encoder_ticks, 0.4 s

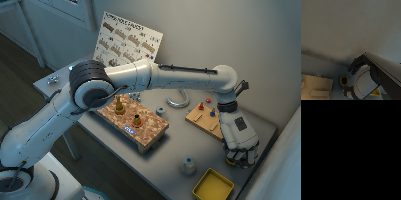R joints 29 45 65 -62 83 72, 627 -456 60, 0 1 -100, -35 -94 -1, 54, tips 21 29 177, 34 104 178, 9 104 178, -14 57 94, -30 56 85. Torso joints 392. Base. Camera 86 -519 777, 54 47 -70, 66 -76 -1
2376,2559,2785,1337,2989,2863,54,21,29,177,34,104,178,9,104,178,-14,57,94,-30,56,85,392,0,0,2048

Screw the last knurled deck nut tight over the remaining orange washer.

2378,2580,2780,1334,2972,2889,54,21,29,177,34,104,178,9,104,178,-14,57,94,-29,56,85,392,0,0,2048
